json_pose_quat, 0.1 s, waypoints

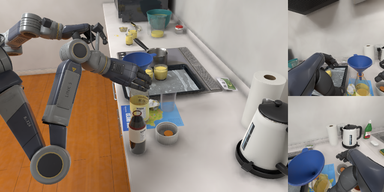R 445 -402 263, 65 21 -73, 30 -95 0, 96, tips 15 -12 123, 21 104 125, 4 106 125, -13 107 122, -28 104 102. L 470 -217 321, 28 -59 -76, -86 19 -47, 59, tips 15 -10 124, 23 -84 125, 6 -84 125, -10 -41 66, -22 -39 59. Camera -144 -864 678, 68 48 -55, 57 -82 -1
{"right": {"position": [0.445, -0.402, 0.263], "rotation": [0.056, -0.919, -0.144, -0.362], "gripper": 0.096, "thumb": [0.015, -0.012, 0.123], "index": [0.021, 0.104, 0.125], "middle": [0.004, 0.106, 0.125], "ring": [-0.013, 0.107, 0.122], "little": [-0.028, 0.104, 0.102]}, "left": {"position": [0.470, -0.217, 0.321], "rotation": [0.058, 0.535, -0.769, 0.345], "gripper": 0.059, "thumb": [0.015, -0.010, 0.124], "index": [0.023, -0.084, 0.125], "middle": [0.006, -0.084, 0.125], "ring": [-0.010, -0.041, 0.066], "little": [-0.022, -0.039, 0.059]}}

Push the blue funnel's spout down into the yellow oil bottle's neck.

{"right": {"position": [0.469, -0.376, 0.227], "rotation": [0.046, -0.901, -0.103, -0.420], "index": [0.021, 0.106, 0.124], "little": [-0.029, 0.104, 0.102]}, "left": {"position": [0.470, -0.164, 0.325], "rotation": [0.178, 0.614, -0.683, 0.353], "gripper": 0.058, "little": [-0.021, -0.039, 0.059]}}
